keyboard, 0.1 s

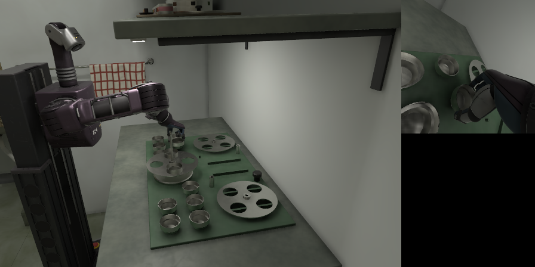R -117 521 1132, 9 99 -11, 77 0 64, 34, tips 13 7 105, 12 71 105, 6 37 57, -8 33 52, -17 33 46. Base. Camera 1424, -1 39 92, 100 3 0

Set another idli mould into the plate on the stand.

> a5 r15 s16 q3 x15
